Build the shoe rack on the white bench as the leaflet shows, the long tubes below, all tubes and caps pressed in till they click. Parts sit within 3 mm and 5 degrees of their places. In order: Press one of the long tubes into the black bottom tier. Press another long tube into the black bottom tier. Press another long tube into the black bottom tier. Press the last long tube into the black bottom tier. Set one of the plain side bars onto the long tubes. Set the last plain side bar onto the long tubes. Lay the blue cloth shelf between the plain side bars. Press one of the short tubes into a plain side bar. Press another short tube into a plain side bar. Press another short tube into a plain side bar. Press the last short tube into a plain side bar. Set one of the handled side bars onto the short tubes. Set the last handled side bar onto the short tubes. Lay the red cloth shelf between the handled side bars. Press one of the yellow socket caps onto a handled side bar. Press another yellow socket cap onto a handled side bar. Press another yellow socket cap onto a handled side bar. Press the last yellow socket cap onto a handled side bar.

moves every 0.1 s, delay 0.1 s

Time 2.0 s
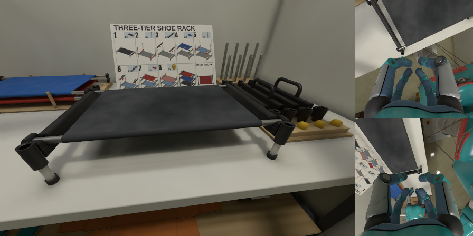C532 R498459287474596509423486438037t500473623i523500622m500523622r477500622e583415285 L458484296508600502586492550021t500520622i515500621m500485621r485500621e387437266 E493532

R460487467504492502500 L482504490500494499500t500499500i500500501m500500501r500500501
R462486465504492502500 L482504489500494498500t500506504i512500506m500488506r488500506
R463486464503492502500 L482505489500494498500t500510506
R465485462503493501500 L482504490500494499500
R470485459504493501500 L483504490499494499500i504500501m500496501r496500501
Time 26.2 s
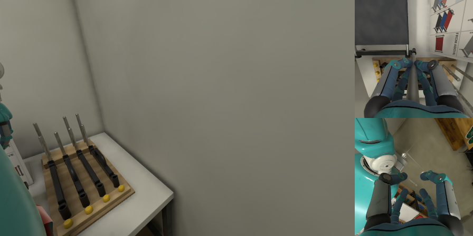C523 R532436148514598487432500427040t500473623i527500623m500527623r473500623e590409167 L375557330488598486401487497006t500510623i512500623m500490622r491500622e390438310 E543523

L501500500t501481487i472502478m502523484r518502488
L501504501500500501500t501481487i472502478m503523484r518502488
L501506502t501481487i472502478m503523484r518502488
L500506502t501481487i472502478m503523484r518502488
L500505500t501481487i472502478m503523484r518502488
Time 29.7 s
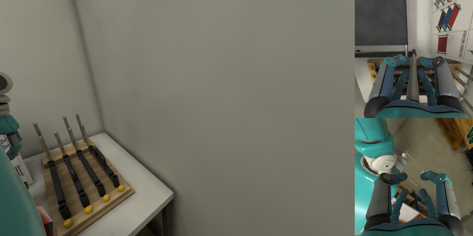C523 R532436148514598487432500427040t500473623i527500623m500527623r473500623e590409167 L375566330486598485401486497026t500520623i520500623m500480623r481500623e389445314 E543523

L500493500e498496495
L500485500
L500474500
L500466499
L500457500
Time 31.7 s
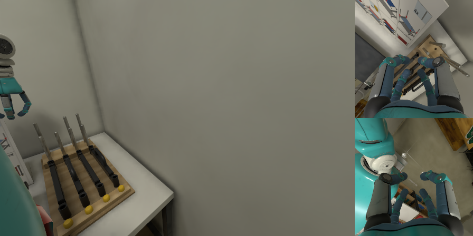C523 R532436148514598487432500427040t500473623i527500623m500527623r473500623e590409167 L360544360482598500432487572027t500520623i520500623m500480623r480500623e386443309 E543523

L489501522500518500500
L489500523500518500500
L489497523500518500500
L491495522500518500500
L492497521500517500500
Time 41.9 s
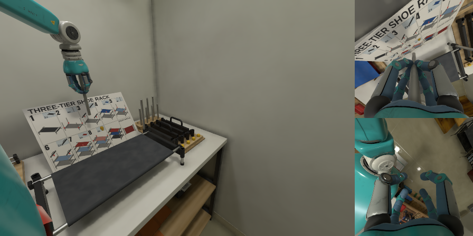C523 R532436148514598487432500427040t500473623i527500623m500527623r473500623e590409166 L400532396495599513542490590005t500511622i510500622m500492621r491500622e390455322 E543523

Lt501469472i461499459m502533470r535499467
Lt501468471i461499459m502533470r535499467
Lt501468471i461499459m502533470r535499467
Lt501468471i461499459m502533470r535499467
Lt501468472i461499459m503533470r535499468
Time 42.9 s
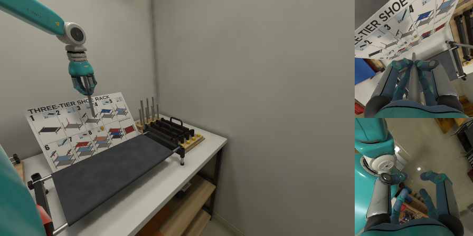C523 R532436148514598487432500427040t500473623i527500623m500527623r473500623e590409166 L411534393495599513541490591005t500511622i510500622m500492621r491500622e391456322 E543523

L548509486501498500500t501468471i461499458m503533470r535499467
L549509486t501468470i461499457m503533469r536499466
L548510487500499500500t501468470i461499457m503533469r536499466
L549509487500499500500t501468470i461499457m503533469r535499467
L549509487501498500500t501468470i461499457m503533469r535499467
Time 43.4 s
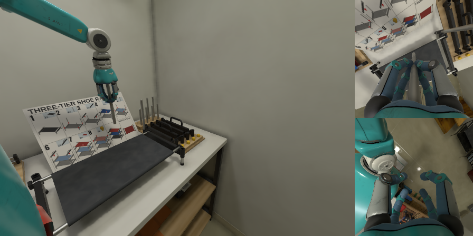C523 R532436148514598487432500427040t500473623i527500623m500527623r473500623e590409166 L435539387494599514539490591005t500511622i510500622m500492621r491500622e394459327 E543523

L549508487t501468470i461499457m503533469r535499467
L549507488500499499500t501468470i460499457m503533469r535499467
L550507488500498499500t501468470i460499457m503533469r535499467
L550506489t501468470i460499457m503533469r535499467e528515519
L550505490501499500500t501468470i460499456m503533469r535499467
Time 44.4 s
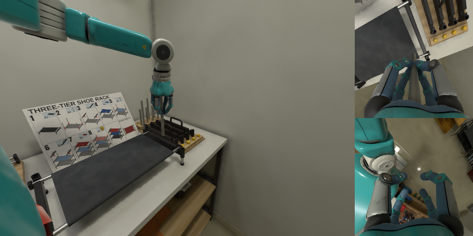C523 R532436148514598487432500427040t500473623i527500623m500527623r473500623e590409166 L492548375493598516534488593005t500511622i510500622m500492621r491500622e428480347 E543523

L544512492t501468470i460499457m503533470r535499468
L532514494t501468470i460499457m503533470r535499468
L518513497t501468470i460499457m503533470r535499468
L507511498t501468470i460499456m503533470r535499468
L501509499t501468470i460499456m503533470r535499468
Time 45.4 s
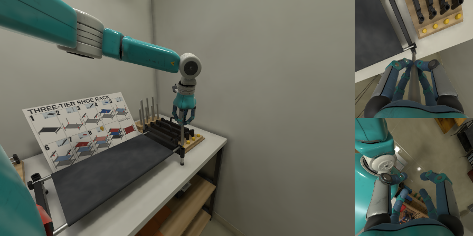C523 R532436148514598487432500427040t500473623i527500623m500527623r473500623e590409166 L507558373492598517532487594005t500511622i510500622m500492621r491500622e443488348 E543523

Lt501468470i460499456m503533470r535499469
Lt501468470i460499456m503533470r535498469
Lt501468470i460499456m503533470r535498469
L499499500t501468469i460499456m503533470r535498468
Lt501468469i460499456m503533470r534498468
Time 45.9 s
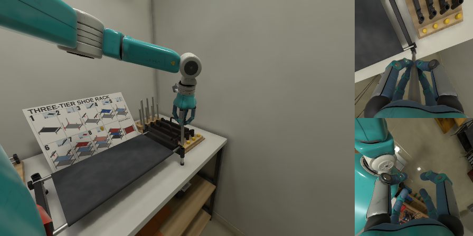C523 R532436148514598487432500427040t500473623i527500623m500527623r473500623e590409166 L507557373492598517532487594005t500511622i510500622m500492621r491500622e443488348 E543523

L498499499t501468470i460499457m503533471r534498469
L499498499t501468470i460499456m503533470r534498469
Lt501468470i460499456m503533470r535498469
Lt501468470i460499456m503533470r534498469
Lt501468470i460499456m503533470r534498469
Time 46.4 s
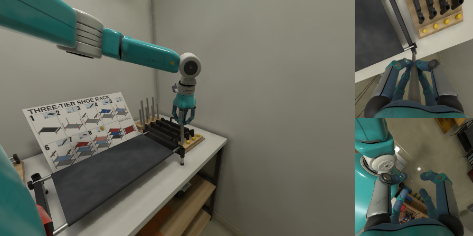C523 R532436148514598487432500427040t500473623i527500623m500527623r473500623e590409166 L507557373492598517532487594005t500511622i510500622m500492621r491500622e442487348 E543523

L501502499t501468470i460499456m503533470r534498469
L502505498t501468470i460499456m503533470r534498469
L501506498500500501500t501468470i460499456m503533470r534498469
L500505500t501468470i460499456m503533471r534498470
L500506500t501468470i460499456m503533471r534498470
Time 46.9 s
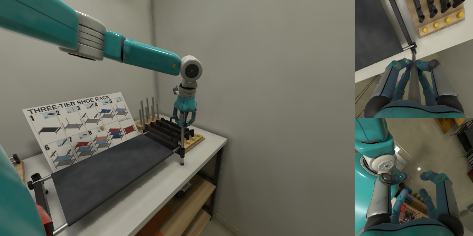C523 R532436148514598487432500427040t500473623i527500623m500527623r473500623e590409166 L508560372491598516532487594005t500511622i510500622m500492621r491500622e444489348 E543523

L500506499t501468470i460499456m503533471r534498470
L500505499t501468470i460499456m503533471r534498470
L500504500t501468470i460499456m503533471r534498470
L499503499t501468470i460499457m503533471r534498470
Lt501468470i460499456m503533471r534498470
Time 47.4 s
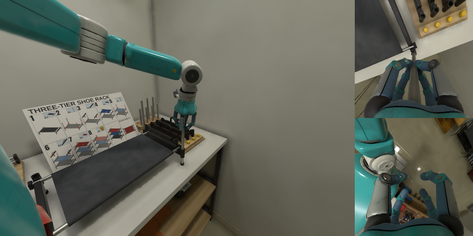C523 R532436148514598487432500427040t500473623i527500623m500527623r473500623e590409166 L508563372491598517532487594005t500511622i510500622m500492621r491500622e444491347 E543523

Lt501468470i460499456m503533471r534498470
Lt501468470i460499456m503533471r534498470
Lt501468470i460499456m504532471r534498470
L500502500t501468470i460499456m504532471r534498470
L500507500t501468470i460499456m504532471r533498470
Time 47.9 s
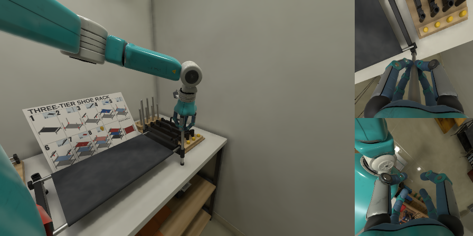C523 R532436148514598487432500427040t500473623i527500623m500527623r473500623e590409166 L508563372492598517532487594005t500511622i510500622m500492621r491500622e444491347 E543523

L500510499t501468470i461498456m504533471r533498470
L499510499t501468470i460498456m504533471r534498470
L499510499t501468470i460498456m504533471r534498471
L499514499t501468470i461498458m504533471r533498471
L499515499t500471476i462500461m500535464r537500461
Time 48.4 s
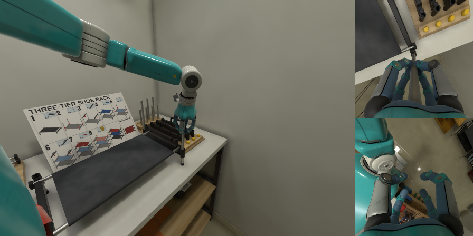C523 R532436148514598487432500427040t500473623i527500623m500527623r473500623e591409167 L508567373492598517532486594005t500510622i510500622m500492621r491500622e445493348 E543523

hold
hold
L499509499t500480487i473500479m500524481r526500480
L499505499t500496499i494500498m500505498r505500498
L499501500t500501500i501500500m500499500r499500500
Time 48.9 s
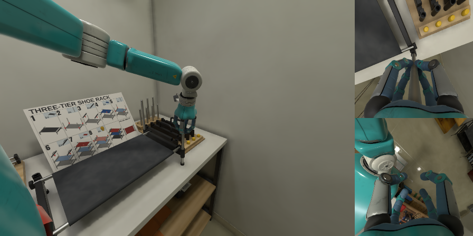C523 R532436148514598487432500427040t500473623i527500623m500527623r473500623e591409167 L508567373492598517532486594006t500511622i511500623m500492621r492500622e446493347 E543523

L499499500t500502499i502500500m500498500r498500500
L499499500t500503499i503500499m500497499r497500499
Lt500505499i506500499m500493500r493500499
Lt500507500i507500500m500491501r491500500
Lt500505501
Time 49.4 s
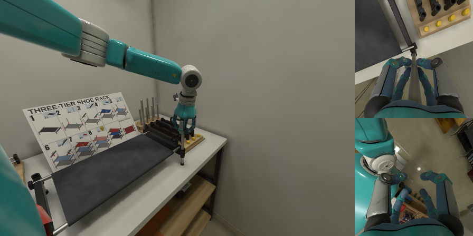C523 R532436148514598487432500427040t500473623i527500623m500527623r473500623e590409167 L508566372492598517532487594020t500518622i517500622m500485622r484500622e445492347 E543523

L500498500m500495501
L500492500r498500501
L500485500
L499473500
L499463499e495479503
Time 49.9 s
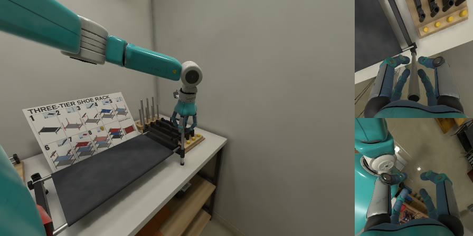C523 R532436148514598487432500427040t500473623i527500623m500527623r473500623e590409166 L508560372491598516532487594027t500521623i520500623m500480623r479500623e444489348 E543523

L500455499
L497452500
L486459501500499500500
L471471501501497500500
L458479501501497501500
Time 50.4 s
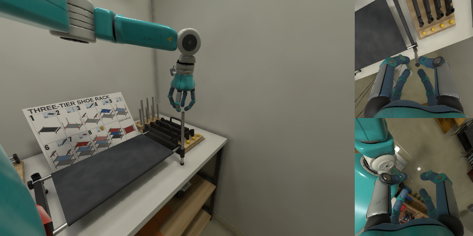C523 R532436148514598487432500427040t500473623i527500623m500527623r473500623e590409166 L502539373491598517530486594027t500521623i520500623m500480623r479500623e436477348 E543523

L450483501500497501500
L448485501501497501500
L447486502501496501500
L447488502501496501500
L447489502501497501500
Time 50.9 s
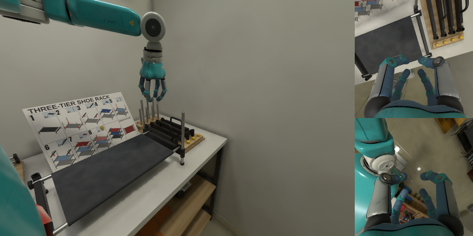C523 R532436148514598487432500427040t500473623i527500623m500527623r473500623e590409167 L473531374489598518524485596027t500521623i520500623m500480623r479500623e412467341 E543523

L447490502501497501500
L446490502501497501500
L446490501501496501500
L447491501501496501500
L446492502501497501500
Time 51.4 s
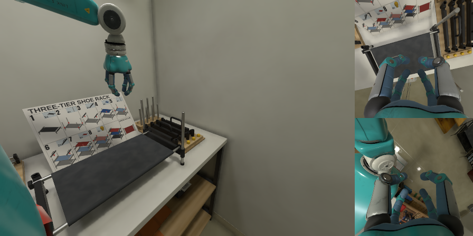C523 R532436148514598487432500427040t500473623i527500623m500527623r473500623e590409167 L447527375486597519519483597027t500521623i520500623m500480623r479500623e396458329 E543523

L448492502501497501500
L456493502501497501500
L466494501
L481497501500499500500
hold
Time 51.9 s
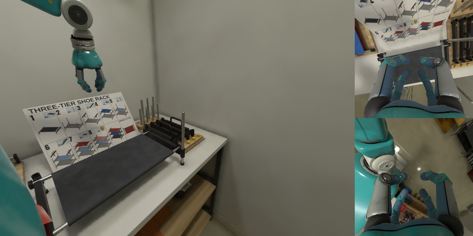C523 R532436148514598487432500427040t500473623i527500623m500527623r473500623e590409167 L424524376485597520515482597027t500521623i520500623m500480623r479500623e387448314 E543523

L500499500
hold
hold
hold
hold
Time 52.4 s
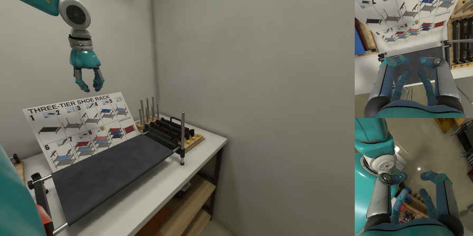C523 R532436148514598487432500427040t500473623i527500623m500527623r473500623e590409167 L423524376485597520514482597027t500521623i520500623m500480623r479500623e387448313 E543523

hold
L501499500
hold
L500499500
hold
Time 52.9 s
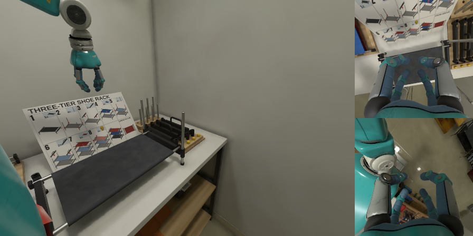C523 R532436148514598487432500427040t500473623i527500623m500527623r473500623e590409167 L423524376485597520514482597027t500521623i520500623m500480623r479500623e387448314 E543523

B502500500
B508500500
B516500500
B524500500
B531500501
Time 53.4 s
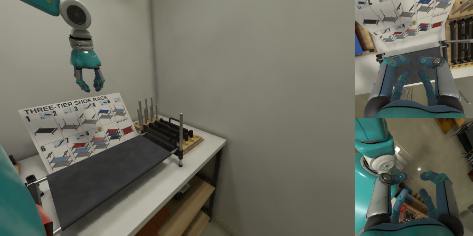C523 R532436148514598487432500427040t500473623i527500623m500527623r473500623e590409166 L423524376485597520514482597027t500521623i520500623m500480623r479500623e386448313 E543523

B539500501
B546500502
B553500502
B558500503
B562500503
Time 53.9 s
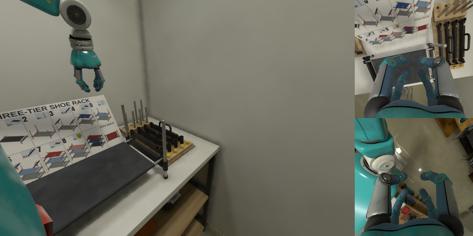C523 R532436148514598487432500427040t500473623i527500623m500527623r473500623e588409165 L423524376485597520514482597027t500521623i520500623m500480623r479500623e385448312 E543523

B566500503
B568500503
B570501503
B570501502
B569500500
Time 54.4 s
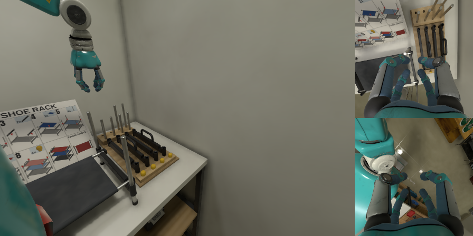C523 R532436148514598487432500427040t500473623i527500623m500527623r473500623e590409166 L423524376485597520514482597027t500521623i520500623m500480623r479500623e387448313 E543523

L499499499 B567500499
B565500500
B560500500
B554500501
B549500501
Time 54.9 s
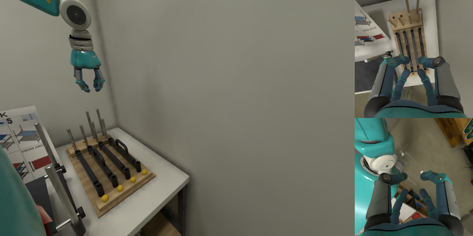C523 R532435148514598487432500427040t500473623i527500623m500527623r473500623e588409164 L423524376484597520514482597027t500521623i520500623m500480623r479500623e384448311 E543523

B543500501
B536500501
B528501501
B520501501
B512501499
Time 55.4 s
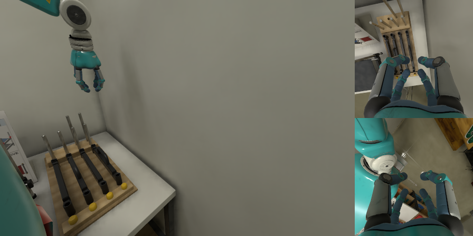C523 R532435148514598486432500427040t500473623i527500623m500527623r473500623e589409165 L423524376484597520514482597027t500521623i520500623m500480623r479500623e385448312 E543523

hold
hold
hold
hold
L492504504500499500500 B500500500
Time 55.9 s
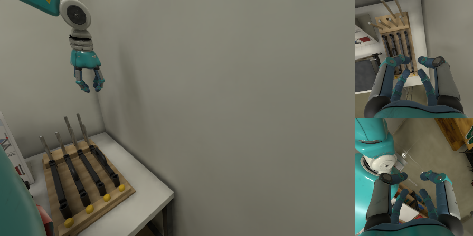C523 R532436148514598487432500427040t500473623i527500623m500527623r473500623e590409167 L423524376485597520514482597027t500521623i520500623m500480623r479500623e387448314 E543523

L481510508
L469516512500498500500
L461520516500497501500
L459522518500496501500
L458521518500496501500
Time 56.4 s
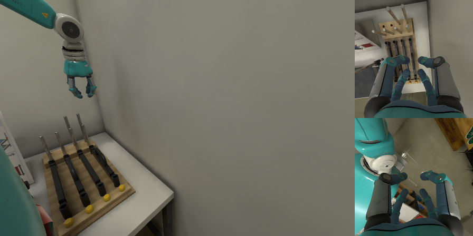C523 R532436148514598487432500427040t500473623i527500623m500527623r473500623e590409167 L407533383483597519510482598027t500521623i520500623m500480623r479500623e387449315 E543523

L458520518500497500500
L457519517500497500500
L455517517501497501500
L455515517501496501500
L456516516501496501500
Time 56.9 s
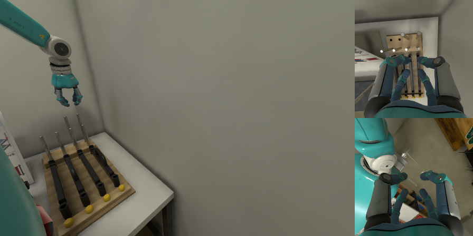C523 R532436148514598487432500427040t500473623i527500623m500527623r473500623e590409167 L383544393481597518503482598027t500521623i520500623m500480623r479500623e389456321 E543523

L458518515501497501500
L469518511501498500500
L480518506501498500500
L491515503
L497512501
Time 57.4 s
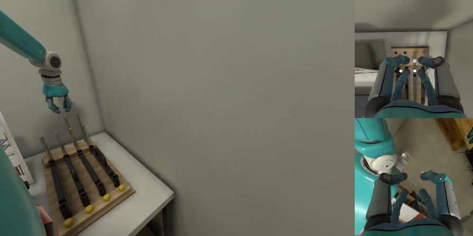C523 R532436148514598487432500427040t500473623i527500623m500527623r473500623e590409166 L368553398480596519499481598027t500521623i520500623m500480623r479500623e391465326 E543523

L500506500
L500502499
hold
hold
hold
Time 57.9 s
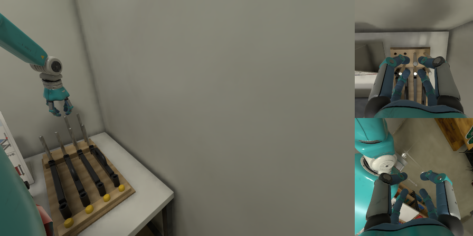C523 R532436148514598487432500427040t500473623i527500623m500527623r473500623e590409167 L368556398480596519499481598027t500521623i520500623m500480623r479500623e392467327 E543523

L501504501
L502512501500499500500
L502523500
L501532500
L500537500
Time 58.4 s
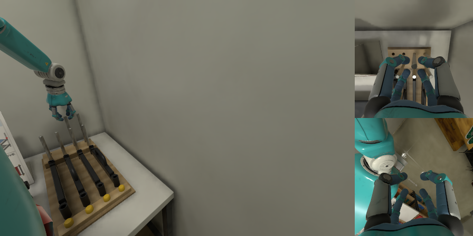C523 R532436148514598487432500427040t500473623i527500623m500527623r473500623e590409167 L369564398480596518498481598027t500521623i520500623m500480623r479500623e393471329 E543523

L500536500
L500530500
L500524499
L499516499
L499509500
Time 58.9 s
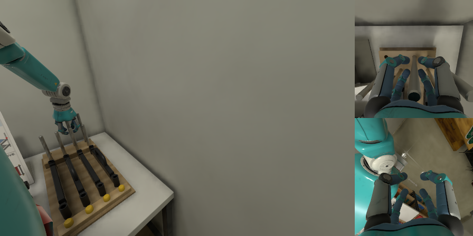C523 R532436148514598487432500427040t500473623i527500623m500527623r473500623e590409167 L369582398480596518498481598027t500521623i520500623m500480623r479500623e397488332 E543523

hold
hold
hold
hold
Lt500495500i496500500m500503501r504500500
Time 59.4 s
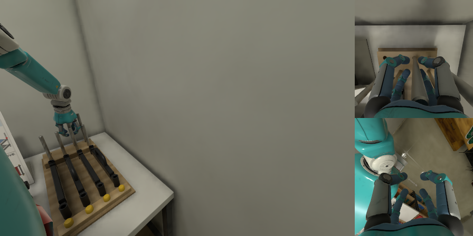C523 R532436148514598487432500427040t500473623i527500623m500527623r473500623e590409167 L369582399480596519498481598027t500521623i520500623m500480623r479500623e397489332 E543523

Li495500500m500504501r505500500
Lt500495500i495500500m500504500r505500500
Lt500494500i495500500m500506500r505500500
Lt500499500i495500500m500506500r505500500
Li495500500m500506500r505500500
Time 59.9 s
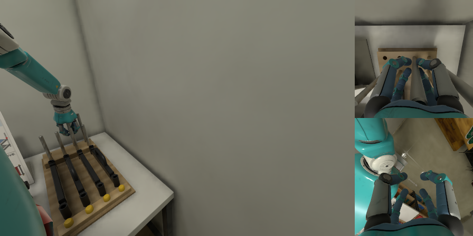C523 R532436148514598487432500427040t500473623i527500623m500527623r473500623e590409167 L369582399480596519498480598015t500515624i514500623m500486624r486500623e397489332 E543523

Lt500499499
Lt500487494i486500492m500514492r514500492
Lt500474483i469500474m500530474r531500474
Lt500465470i460500454m500538456r540500454
L500499499m500536459r539500456
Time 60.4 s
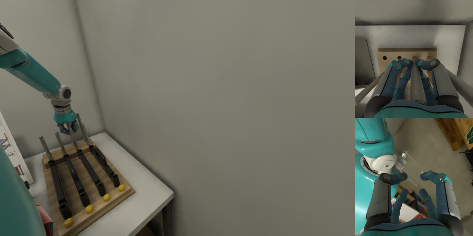C523 R532436148514598487432500427040t500473623i527500623m500527623r473500623e590409166 L369583399480596519498480598006t500513623i510500622m500493620r491500621e397489332 E543523

Lt500466469i460500454m500536458r539500455
Lt500465468i460500452m500537457r540500453
Lt500465467i460500451m500537456r540500452
Lt500465466i460500450m500537455r540500451
hold
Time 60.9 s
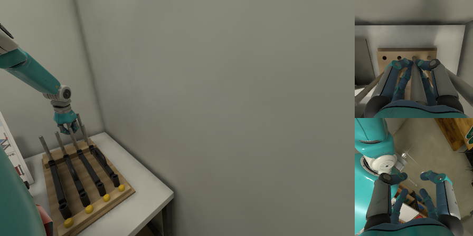C523 R532436148514598487432500427040t500473623i527500623m500527623r473500623e590409166 L369583399480596519498480598005t500512622i509500621m500493620r491500621e397489332 E543523

Lt500464466
L500495500i459500449m500538454r540500450
L500489500
L500480500500499500500
L500471500500497500500e497473499
